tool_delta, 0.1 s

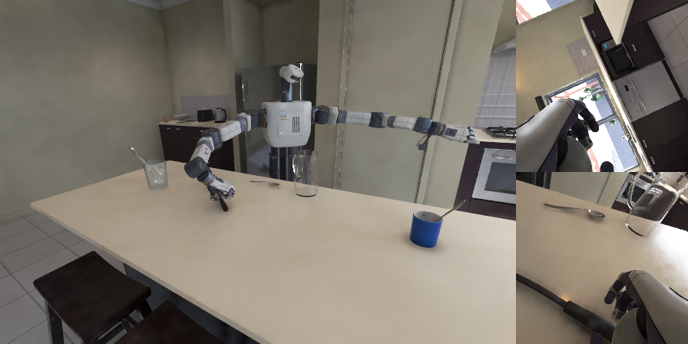R -181 478 1016, -6 99 16, 94 0 34, 27, tips 16 18 106, 17 76 108, 6 43 74, -10 40 66, -21 39 59. L 1003 272 1138, 93 31 20, -21 1 98, 26, tips 16 -18 107, 16 -75 108, 6 -43 74, -10 -40 66, -22 -39 59. Base. Camera 1373, -1 32 95, 100 4 0

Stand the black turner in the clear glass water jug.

R499500500500500500499t500500500i500501500m500500499r500499500l500500500 L500500500500500500499t500500500i500500500m500500499r500500500l500500500
